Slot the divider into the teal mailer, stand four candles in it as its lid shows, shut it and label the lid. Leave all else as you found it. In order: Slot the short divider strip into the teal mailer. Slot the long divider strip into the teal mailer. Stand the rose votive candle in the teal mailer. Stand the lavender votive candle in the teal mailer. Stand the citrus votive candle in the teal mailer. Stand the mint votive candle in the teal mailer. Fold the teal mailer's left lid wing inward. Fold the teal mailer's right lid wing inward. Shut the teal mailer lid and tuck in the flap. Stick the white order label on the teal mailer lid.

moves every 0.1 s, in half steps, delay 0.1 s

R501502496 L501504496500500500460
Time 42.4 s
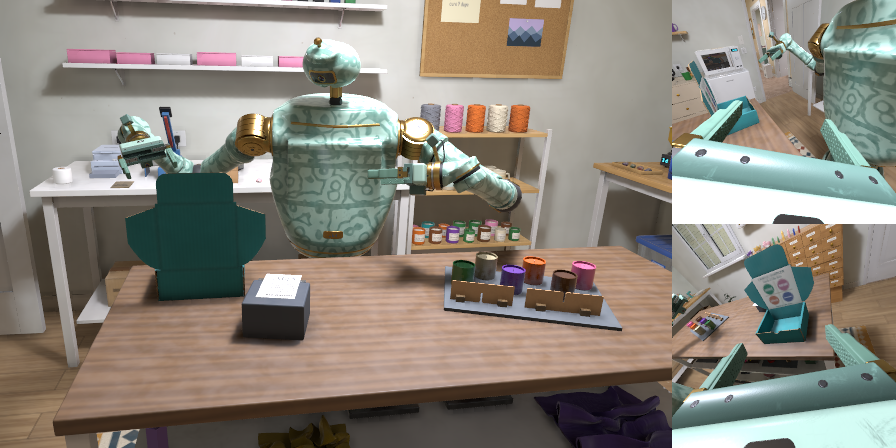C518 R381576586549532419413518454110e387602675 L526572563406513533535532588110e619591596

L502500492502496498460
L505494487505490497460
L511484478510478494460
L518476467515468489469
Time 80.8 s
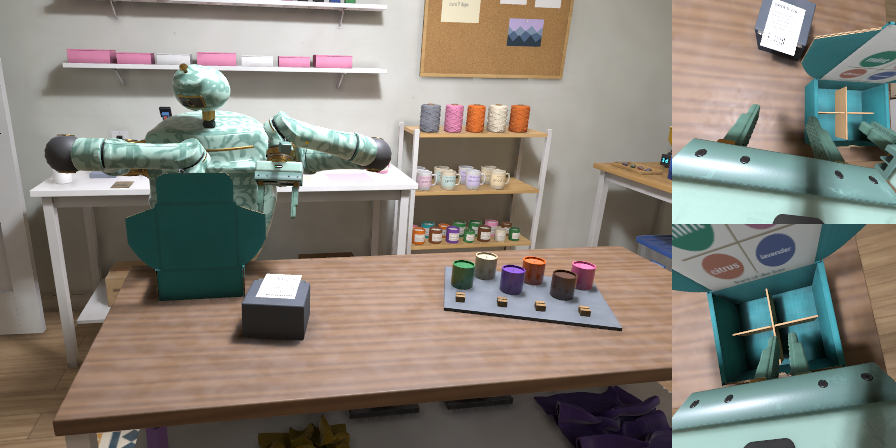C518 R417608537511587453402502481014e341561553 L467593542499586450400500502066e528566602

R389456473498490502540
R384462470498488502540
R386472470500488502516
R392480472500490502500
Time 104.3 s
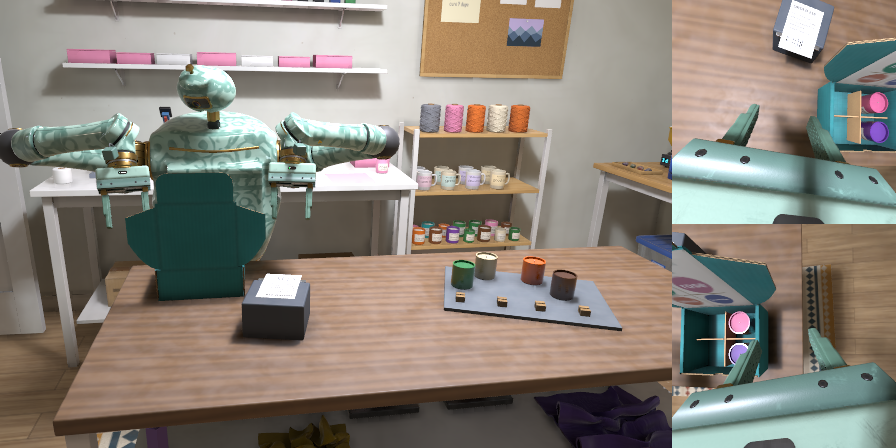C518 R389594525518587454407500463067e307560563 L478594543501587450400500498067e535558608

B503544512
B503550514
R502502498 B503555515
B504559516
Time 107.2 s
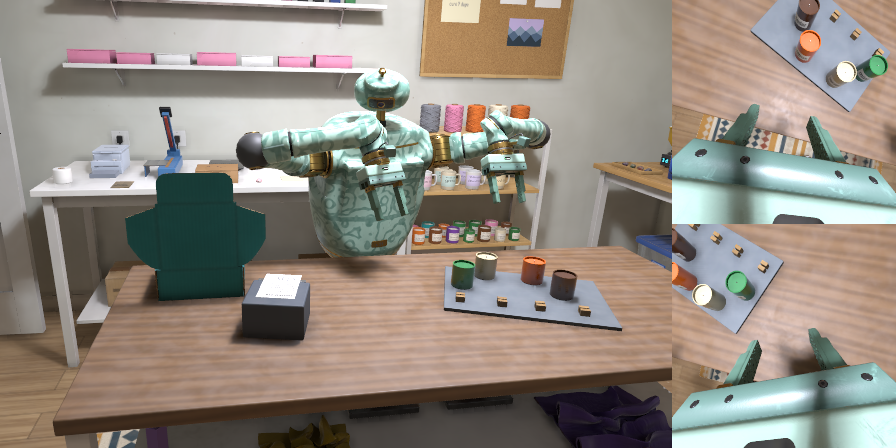C518 R537594553528587460418500443067e451560572 L620594590512587452403500476067e662558667

R569514464500490500500 L506516417498504500500
R592520453498486498500 L508522391496508499500
R606526448498484498500 L509528377496510499500
R610532447498484498500 L508534371496510499500
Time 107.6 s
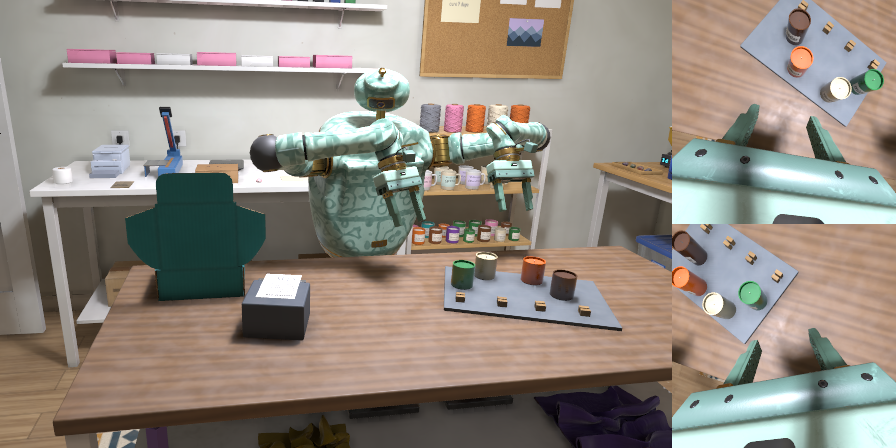C518 R550596546531587461422500438067e462561568 L621596575511586451402500479067e658560657

R606536448497484497500 L509540377496508499500
R599538452497486497500 L507544387496506499500
R576532464497490497500 L506536411496506499500
R549522474498494498500 L505524442
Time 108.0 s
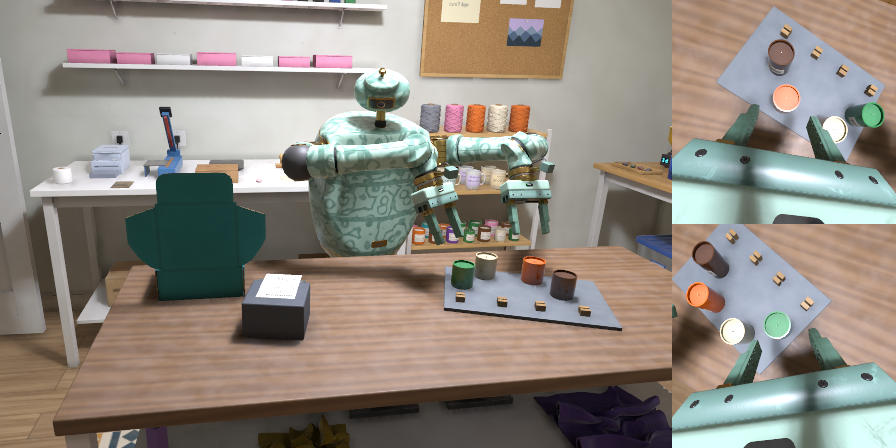C518 R573603536536586464429500429067e483566565 L623604549508586449401500485067e649566641

R523512487498496498500 L503512470
hold
hold
R503502497
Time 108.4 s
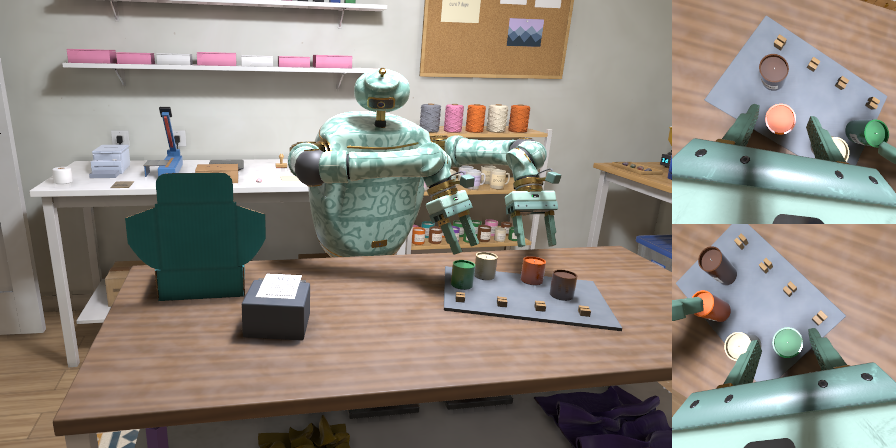C518 R579606533538586465432500427067e488568565 L623607542507585448401500487067e644568636

hold
hold
R501512496 L503512495
R503524495 L503522495
R504540493 L503538495500502500500
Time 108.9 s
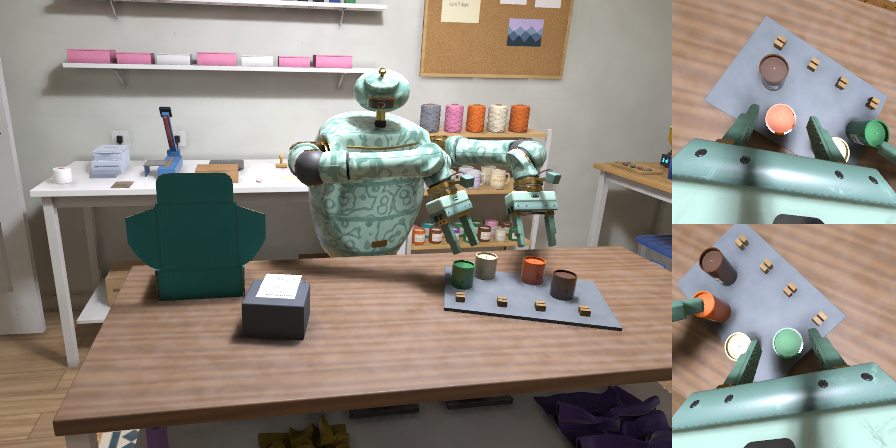C518 R579607533538585464432500427067e488569565 L623608542507585448401500487067e644569636

R504548493500500500497 L502548492500502500497
R503550495 L502550492
R503546497500500500497 L501544494500500500497
R503534497500500500497 L501532496
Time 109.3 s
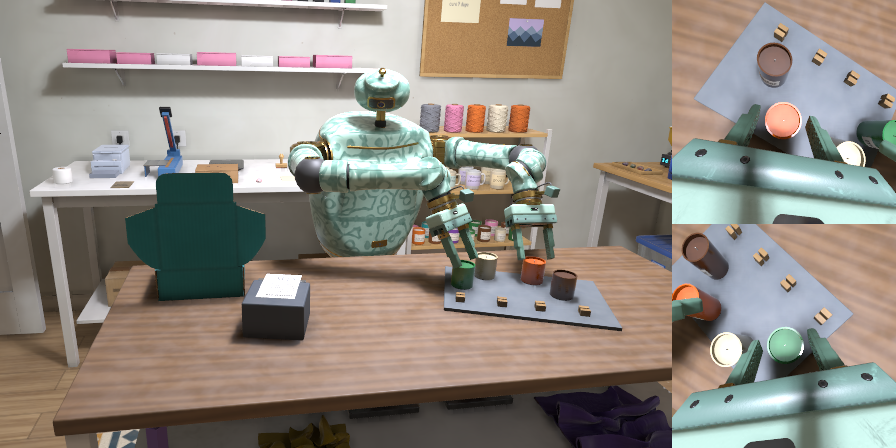C518 R579615532538585464432500427064e488574565 L623617541507585448401500487064e645574636

R503520497500500500497 L503520497498500500497
R502510498500500500497
R502506498500500500497 L501506496500500500497
R501504496500500500497
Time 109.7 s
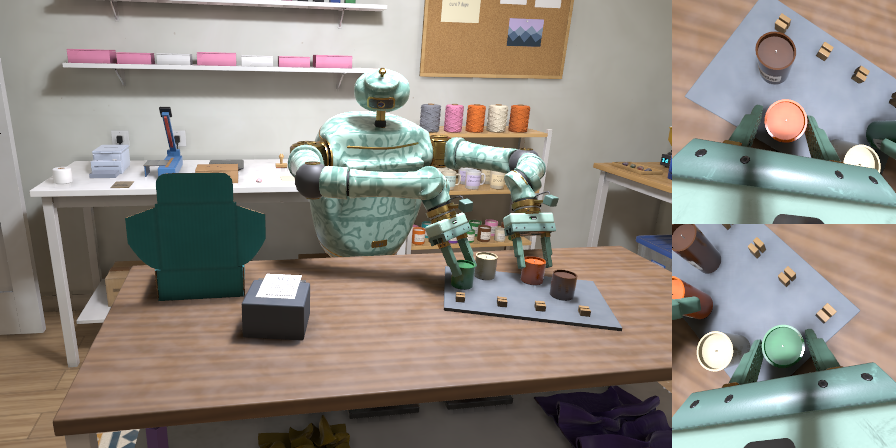C518 R580620532538585464432500427058e488576564 L624621541507584447401500487058e645576636

R501502496502500500497 L501504496502500500497
R503502497502500500497
R503502497500500500497 L503502497500500500497
R501504496500500500497
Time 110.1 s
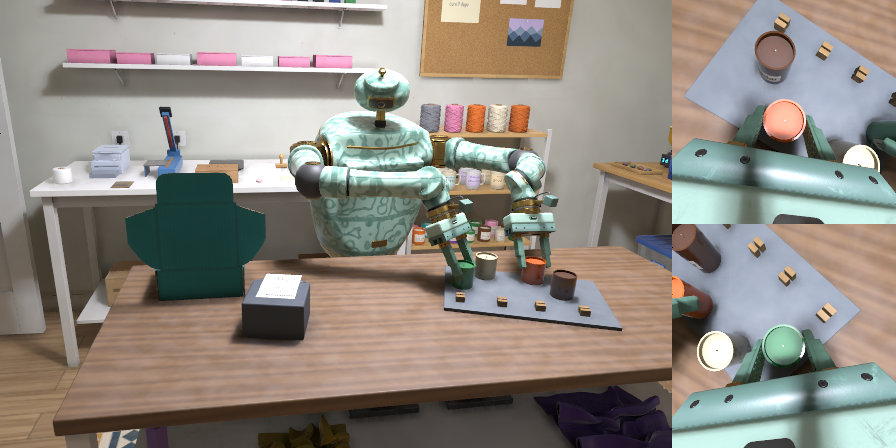C518 R580620532538586465432500427052e488576564 L623621541507585447401500487052e645576636

R501502496 L501500496
R501496496 L501492496
R502484498 L501478496
R502460498 L500454498
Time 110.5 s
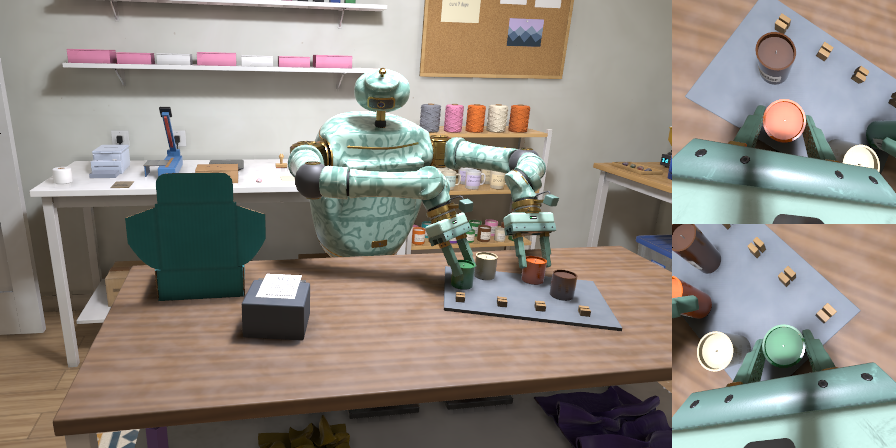C518 R579620532538586465432500427051e488576564 L623620541507585447401500487051e645576636

R502442502 L501432506
R495434515500504500500 L501424525500498500500
R488438534500510500500 L501432549500496500500
R480452561500518500500 L502450582500494500500
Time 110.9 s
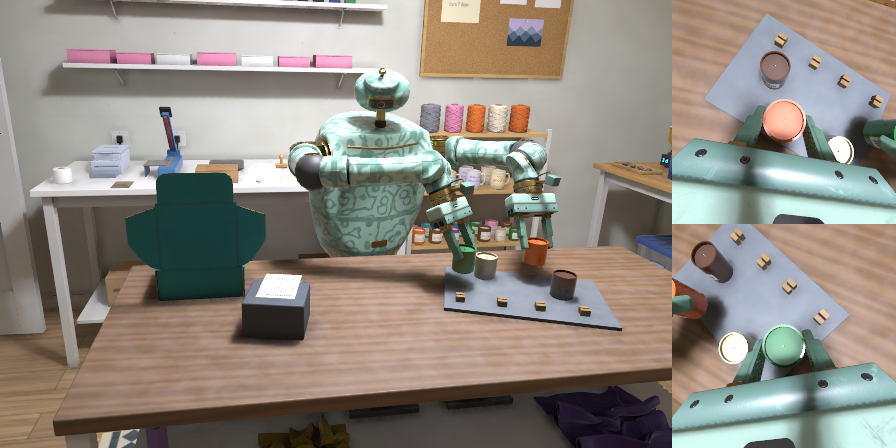C518 R579608534537586464431500428051e488569565 L623607544507585447401500487051e646569638

R473468584500524500500 L502468609500492500500
R468482599500530500500 L503480624502492502500
R464490605502530500500 L502486628502492502500
R465496601502530500500 L503492624502492500500
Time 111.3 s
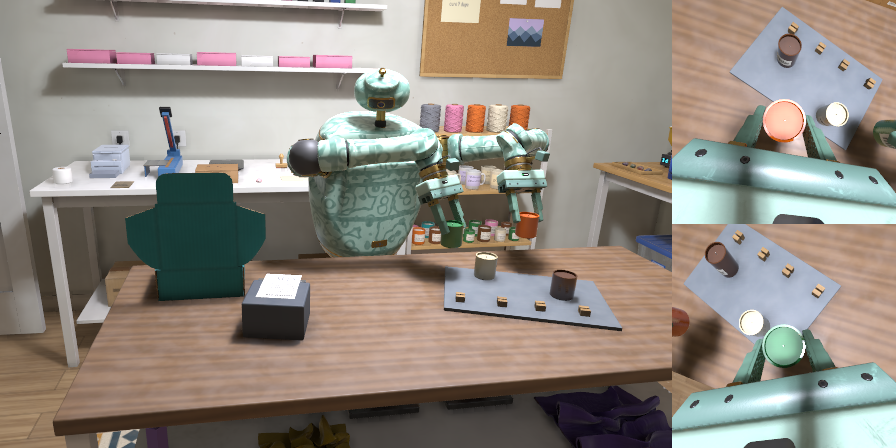C518 R573600551531585458420500441051e485561566 L624598566510584447402500482051e657563653

R469498591502528502500 L501496613502492500500e534486594
R476500569502520502500 L501500586e522488575
R484502544502512500500 L502504556502496500500
R494504517502506500500 L501504525
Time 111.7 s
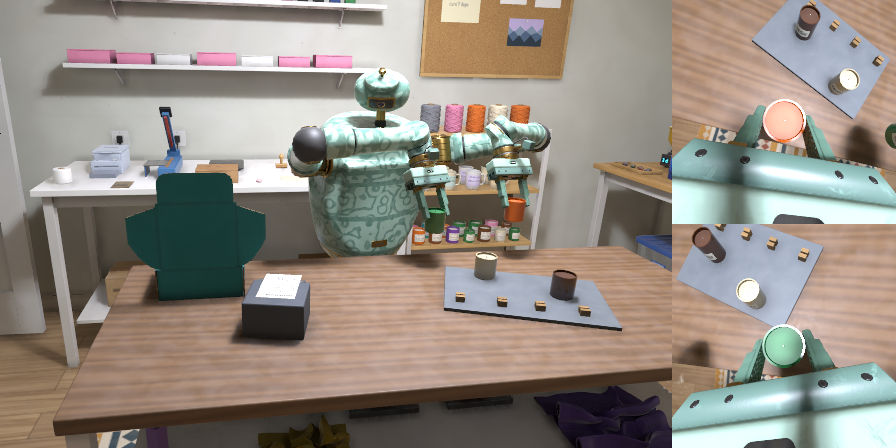C518 R567598570523585453410500457051e487555568 L624596589512584447403500477051e664561670

R499504504
hold
hold
hold
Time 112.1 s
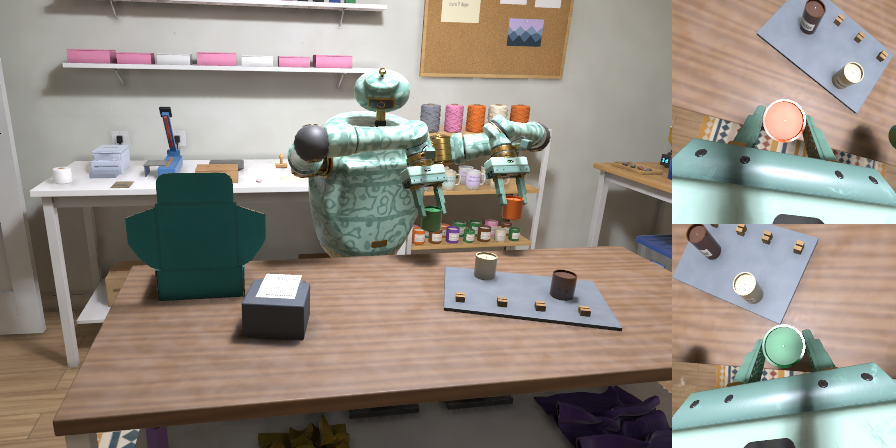C518 R566599573521585452409500459051e488554568 L624596593513585448403500476051e665561673

B500496499
B499489497
R499502496 B498481495
B498473492
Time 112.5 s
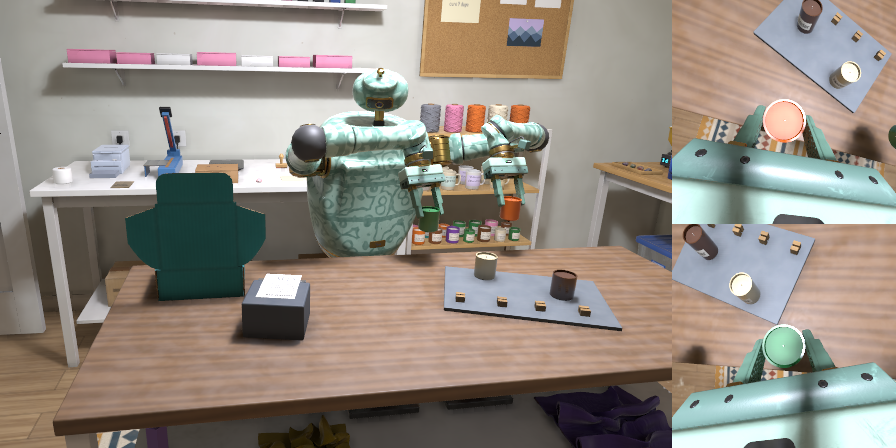C518 R562599572521585452408500460051e485554568 L621596591512585448403500476051e663561672

B498467490
B497460489
B496455488
B495449486
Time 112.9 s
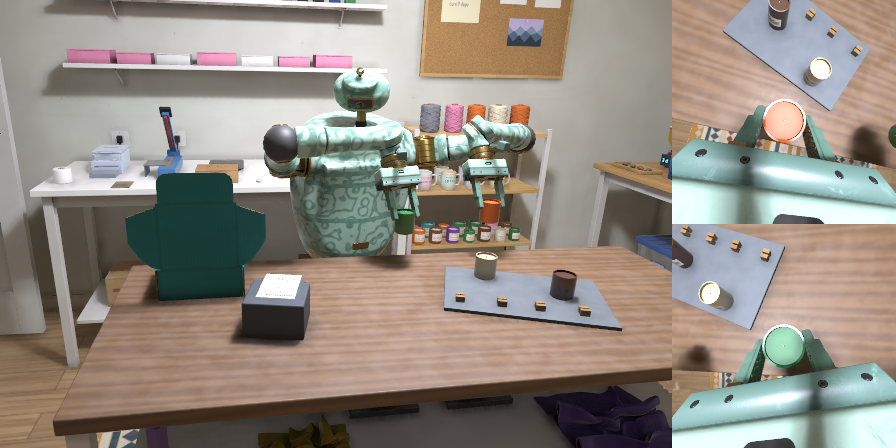C518 R544599565519585452407500463051e469554564 L603596583511585448402500479051e649561663

B495445484
B495441483
B495437483
B494435482
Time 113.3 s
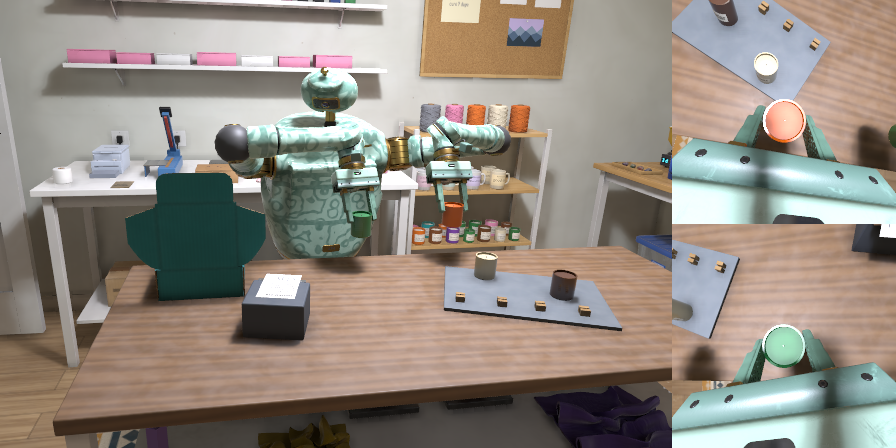C518 R515599556517585451406500467051e440554559 L575596572508585447401500484051e625561650

B494435481
L500502498 B494434481
B494434482
B494436482
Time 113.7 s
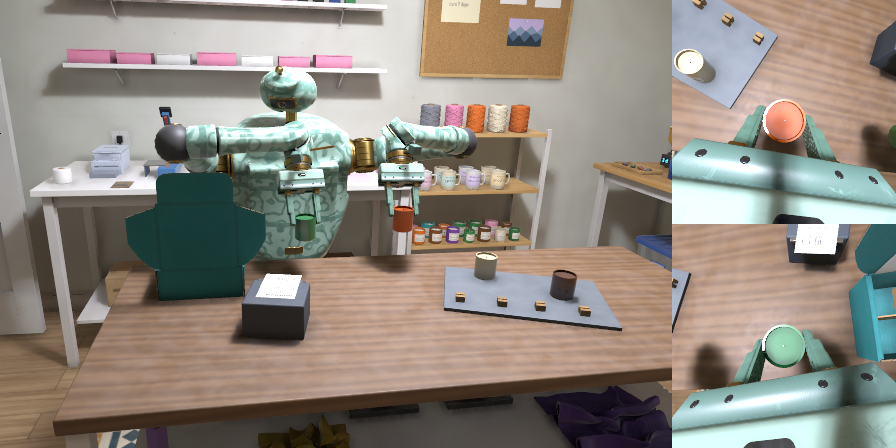C518 R480599548514585450404500472051e406554555 L540596560506585447401500489051e595561635

B495439483
B495441484
B495445485
B496450486
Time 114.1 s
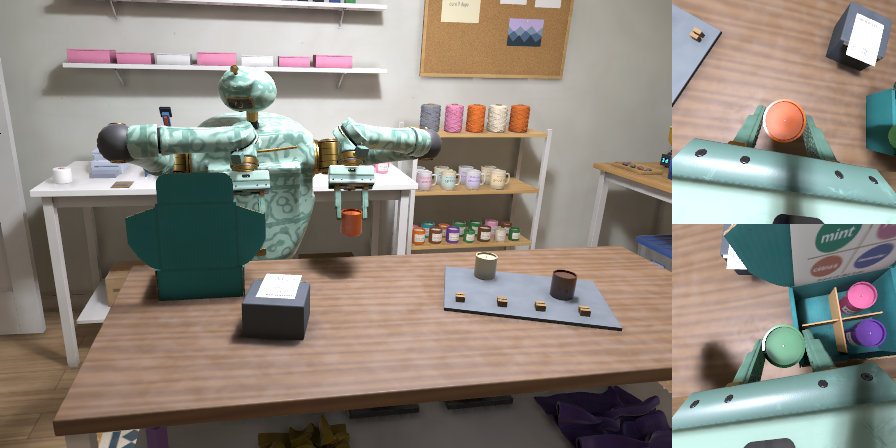C518 R447599542512585449403500477051e373554553 L508596551503585447400500494051e567561623

B496455487
B497462489
B497468491
B498474493
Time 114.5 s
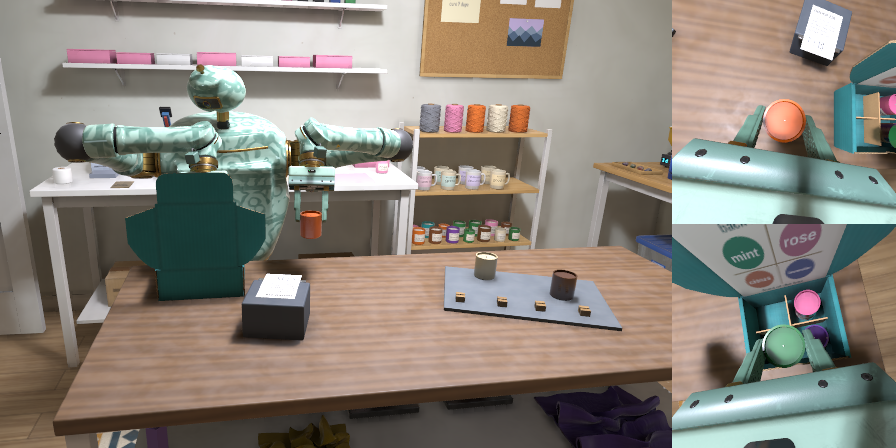C518 R424599539510585449402500481051e349554552 L485596545501585447400500498051e545561615

B499481495
B499489497
hold
hold
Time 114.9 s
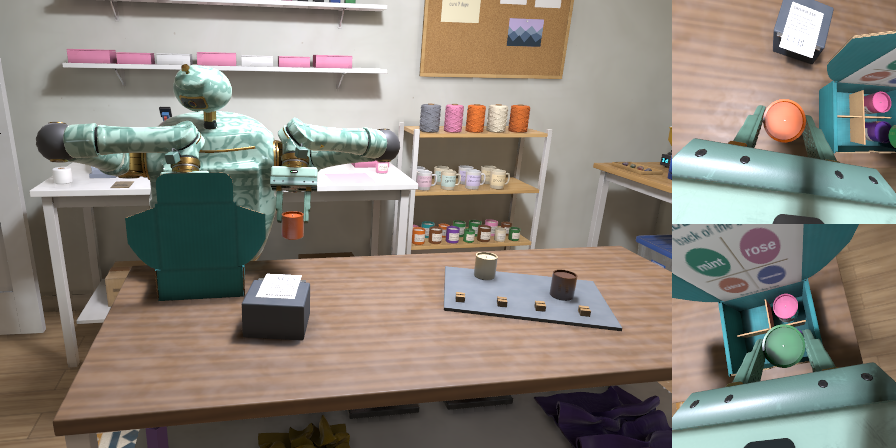C518 R415599538510585449402500482051e339554552 L477596543500585447400500499051e536561612

hold
hold
hold
hold
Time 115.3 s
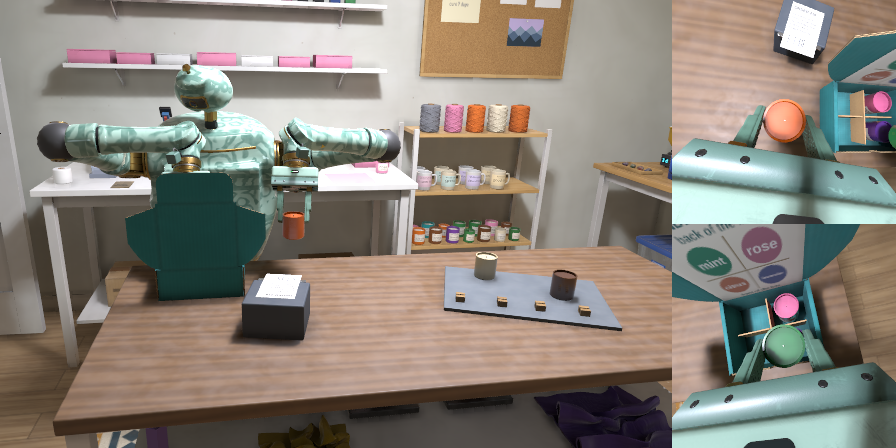C518 R416599538509585449402500482051e339554552 L477596543500585447400500499051e536561612

R510504490
R523504479
R540506466
R557508455
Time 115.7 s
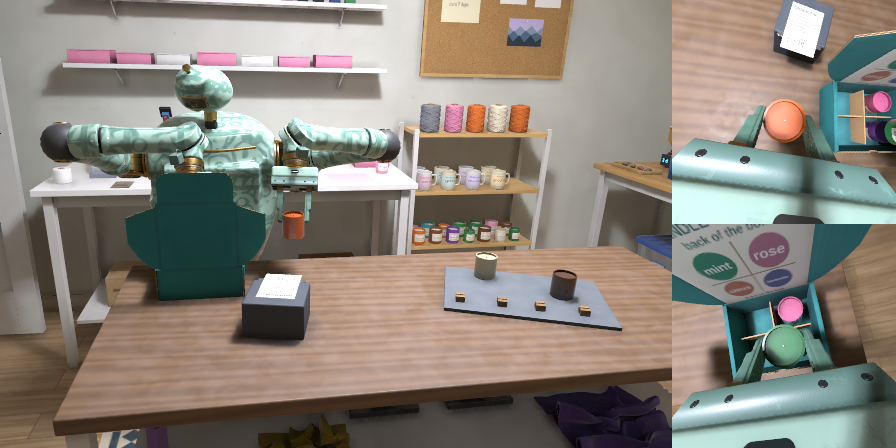C518 R419599535509585449402500482051e341554552 L477596544500585447400500499051e536561612

R565510449
R568514445
R558528453
R542542466
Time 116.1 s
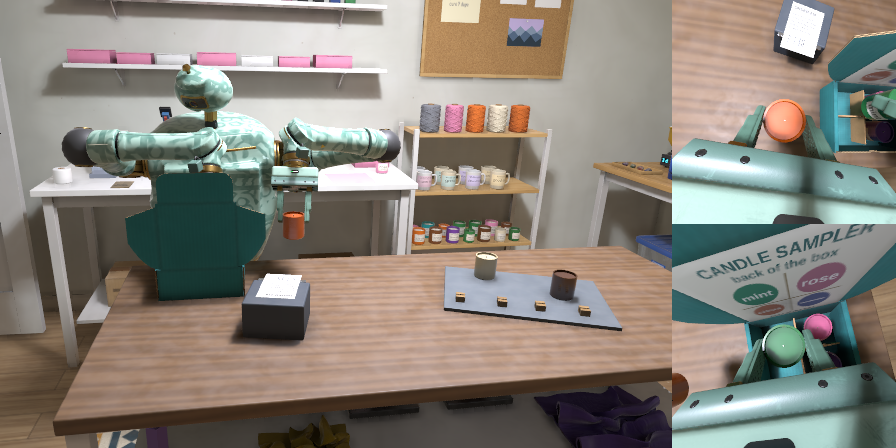C518 R432601525509586449402500482051e353557551 L477596544500585447400500499051e536561612

R525556479
R511564488
R503562495
R502554498
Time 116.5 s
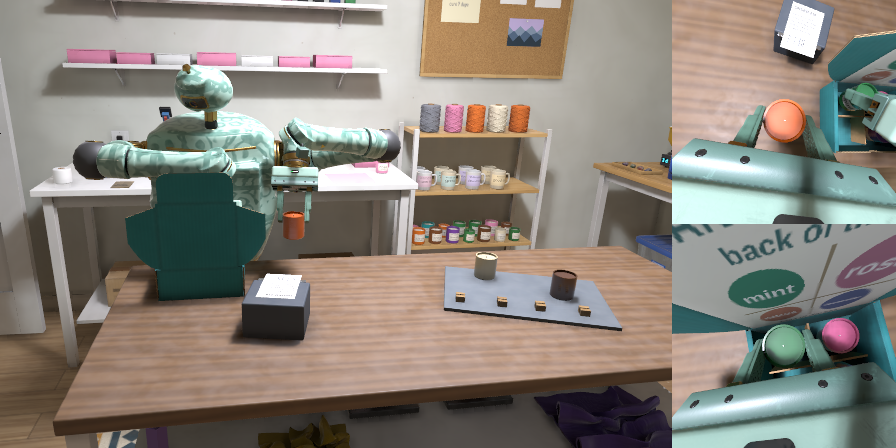C518 R437613521509585449402500482051e359564550 L477596544500585447400500499051e536561612

R500542500 L500502498
R500534498
R500524498
R500516498
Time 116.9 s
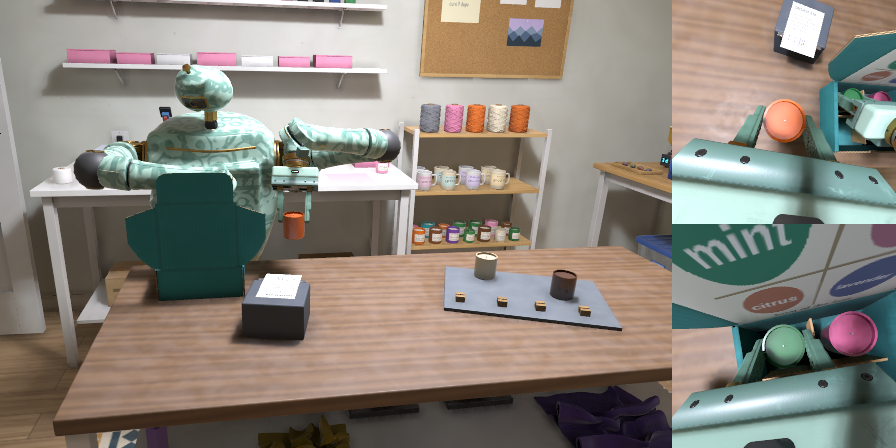C518 R437621521509585449402500482051e359569549 L477596544500585447400500499051e536561612

hold
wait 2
R501504496500500500500
hold
hold
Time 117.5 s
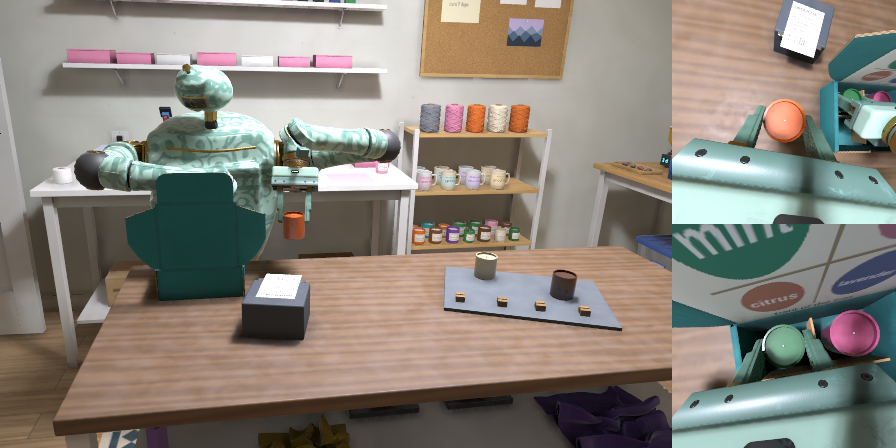C518 R437621521509585448402500482051e360570549 L477596544500585447400500499051e536561612

hold
R500502498
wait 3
R501504496500500500504
hold
hold
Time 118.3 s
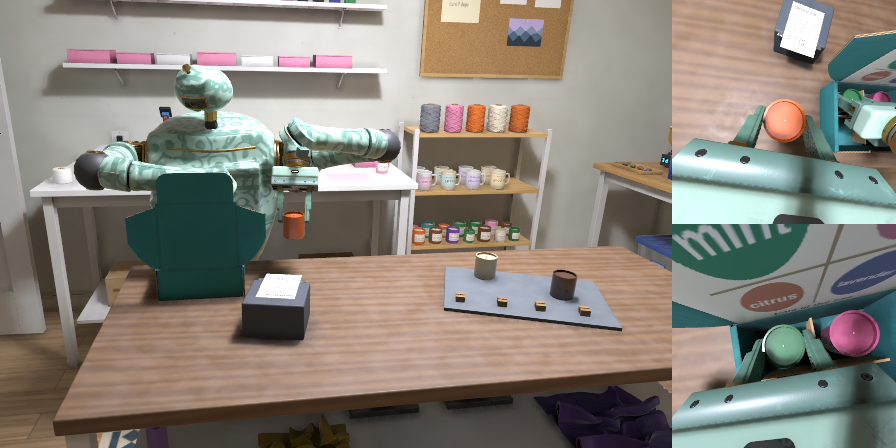C518 R437621521509585448402500482055e359570549 L477596544500585447400500499051e536561612

hold
R500502498
R500498498502500500500
R502490498
R502472502
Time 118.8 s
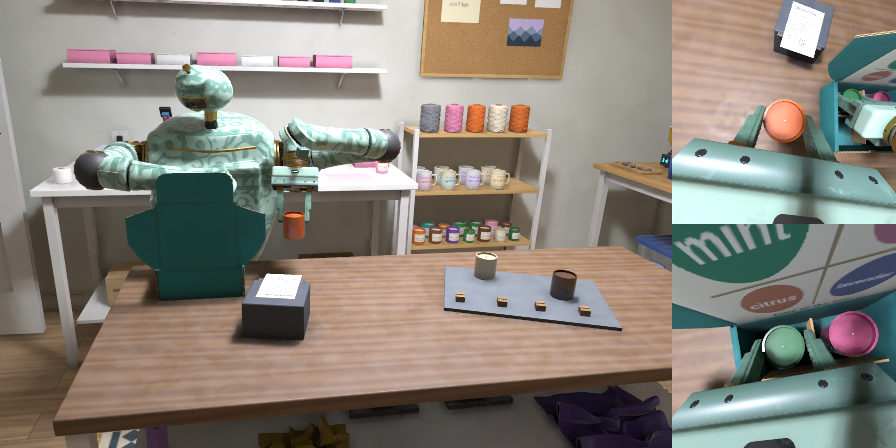C518 R437621521509585448402500482055e359570549 L477596544500585447400500499051e536561612

R497454505 L495502497
R483440504502498498500 L476502497500498500500
R466436505502496498500 L454504496500494500500
R439442505502494500500 L426506494500492500500
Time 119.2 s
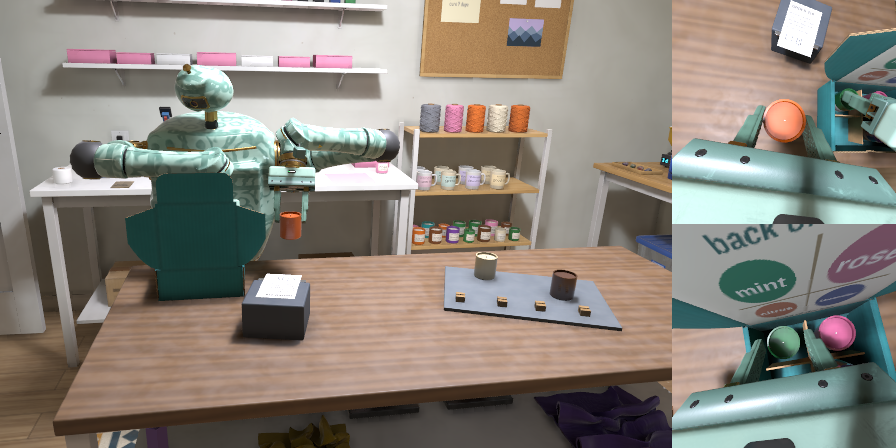C518 R434610522510586449402500481055e357564549 L474596544501585447400500498051e535561610

R417452504502492500512 L403506495500490500500
R399462502502490500500 L391508494500488500500
R389470500502490500500 L389510494500488500500
R385478501502490502500 L393512492502488500500
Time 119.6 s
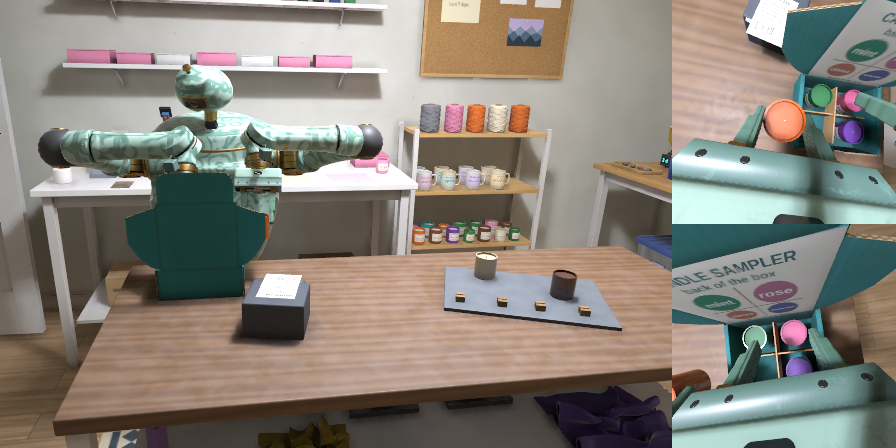C518 R416599524514586451403501475067e339558551 L453597543506585447401500490051e521556595

R387482501502490502500 L403512495502490502500
R393486501502490502500 L427508496500492502500
R405492501504490501500 L453506498
R430496501 L478504497500498500500
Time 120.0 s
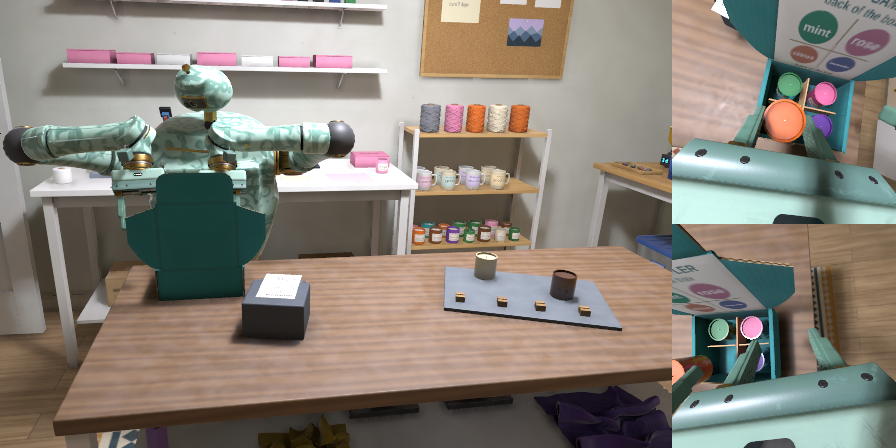C518 R392595525517586453405500467067e315558559 L435599542509585448402500483051e503553582

R455500498502496502500
R480502498
hold
hold
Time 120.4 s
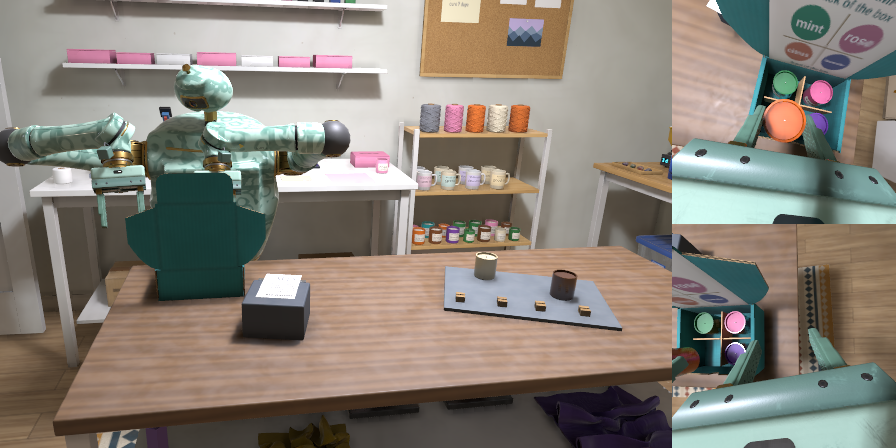C518 R384594525517587454407500464067e305560564 L433599542510585448402500482051e499553581

L500504498
L503516495
L508532494500502500500
L508552492
L508568494
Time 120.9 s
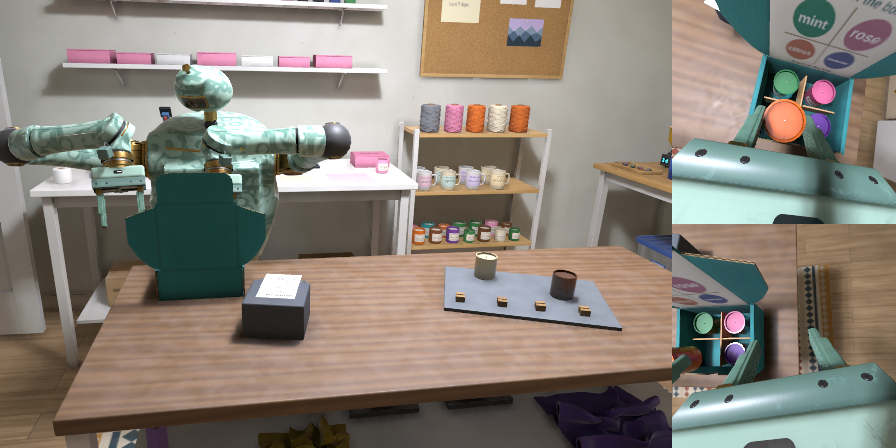C518 R384594525517587454406500465067e305560564 L434602541509585448402500483051e500555580

L503570495
L500564498500502500500
L500554498
L500542498
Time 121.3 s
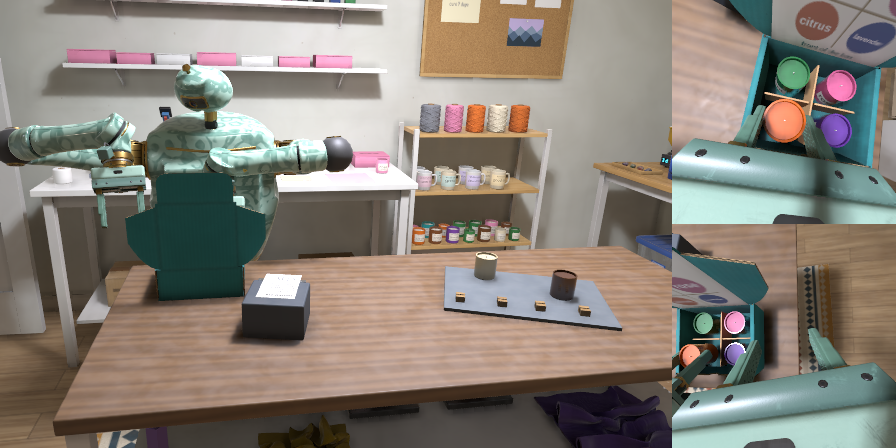C518 R384594525517587454406500465067e305560564 L435616541509585447401500483051e501563579

L498528498
L500518498
L500508498
hold
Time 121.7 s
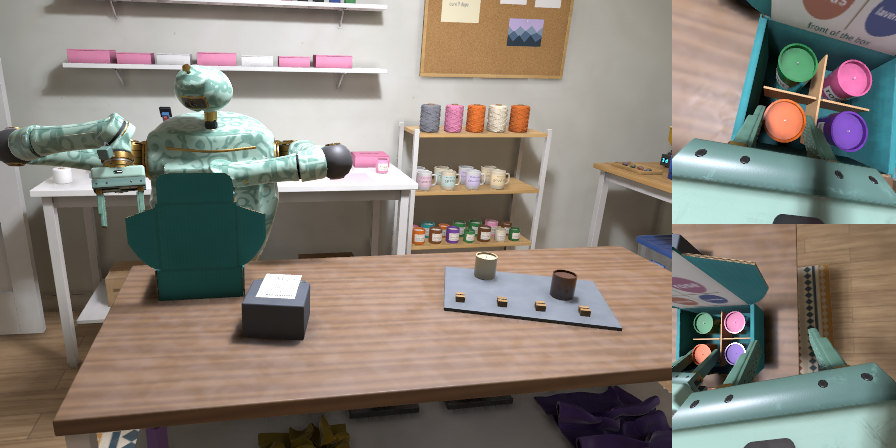C518 R384594525517587454406500465067e305560564 L435622541509584447401500484051e501567578

hold
L501504496500500500500
R501502496
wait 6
L500504498500500500504
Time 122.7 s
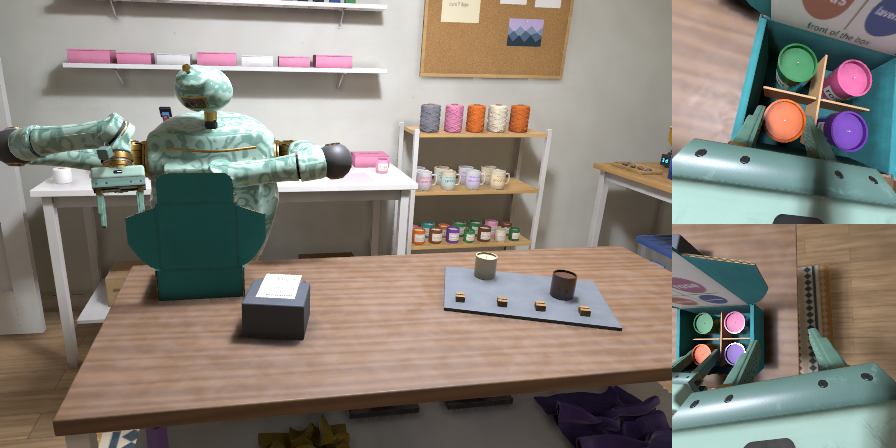C518 R384594525517587454406500465067e305560564 L435622541509584447401501484051e501566578

hold
L500502498
L500498498
L500490498502500502500
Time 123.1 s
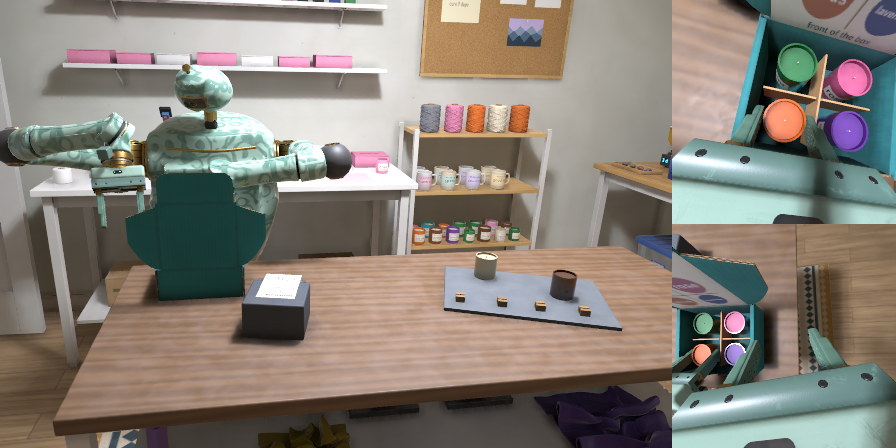C518 R384594525517587454406500465067e305560564 L435622541509584447401501484055e501566578

L500472502
L503454503
L513438505
L530432505502502498500
